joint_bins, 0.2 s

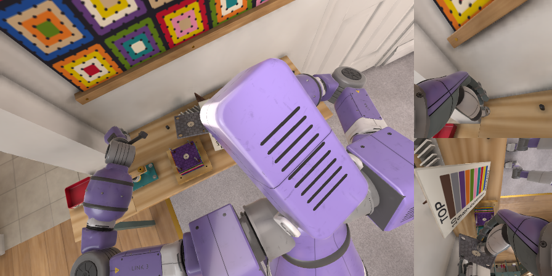R joints 91 31 -66 133 59 -64 -131, 419 106 262, 55 83 -7, -30 12 -95, 2, tips 15 38 124, 24 56 125, 6 55 125, -10 42 56. L joints 94 81 -68 115 47 -66 68, 528 397 199, 17 0 -99, -89 -42 -16, 11, tips 15 -34 124, 24 -60 125, 7 -61 125, -10 -40 66. Torso joints 426. Base. Camera 108 123 926, 37 0 -93, -40 -90 -16

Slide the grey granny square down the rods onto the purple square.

126 105 104 119 94 121 121 0 128 128 128 128 128 128 128 128 128 128 128 128 128 128 128 128 128 128 128 30 128 128 128 128 128 128 128 128 128 128 128 128 128 128 128 128
